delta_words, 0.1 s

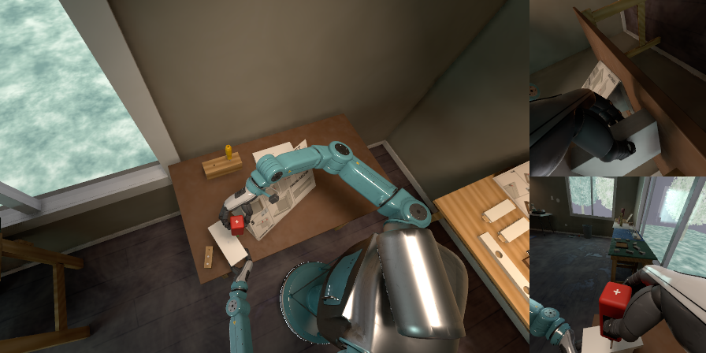R -33 783 217, 4 83 -56, -100 -1 -8, 35, tips 12 22 123, 19 72 125, 4 73 126. L -50 1093 177, -58 34 74, -79 0 -62, 31, tips 17 -22 125, 23 -67 125, 6 -68 125. Base. Camera 1910, 7 89 45, 100 -7 0

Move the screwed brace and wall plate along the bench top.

R right 48 down 16 away 17 ccw 6 close 15t506542483i501470490m501482494 L right 0 tipaway 0 open 11t500507499i501491500m500492500 B500500500
